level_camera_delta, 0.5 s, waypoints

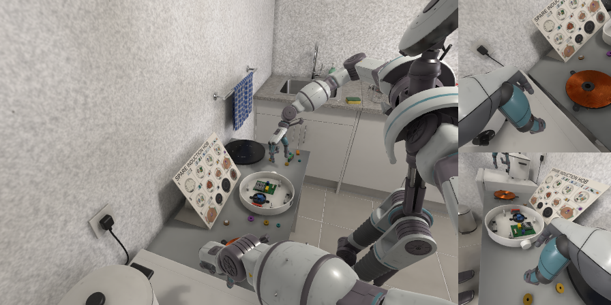R 252 823 1155, 15 95 -29, -88 -1 -48, 47, tips 21 12 153, 21 104 155, 9 55 93. L -66 747 433, -1 100 0, 77 1 -63, 50, tips 21 -10 153, 21 -106 155, 8 -54 93. Base. Camera 1702, -2 56 83, 100 4 0

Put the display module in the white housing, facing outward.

R572518627511454507499t500500500i500500500m500500500 L500501500500500500499t500500500i500500500m500500499 B500500500
